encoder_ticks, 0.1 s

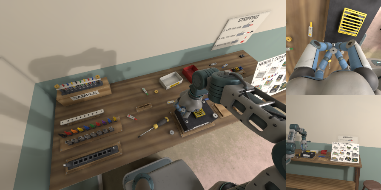R joints -8 -77 16 102 0 62 -152, 261 397 125, 0 0 -100, -55 -83 0, 17, tips 0 -18 157, 18 0 157, 0 18 158, -18 0 157. Torso joints 578. Base. Head 70 58. Camera -36 228 696, 18 50 -85, 94 -34 0
1961,1174,2233,3211,2047,2748,321,17,0,-18,157,18,0,157,0,18,158,-18,0,157,578,0,0,2048,2844,2708

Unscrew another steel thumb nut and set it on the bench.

1968,1150,2244,3149,2046,2799,528,2,0,5,144,-15,0,134,0,-19,131,15,0,134,578,0,0,2048,2843,2708
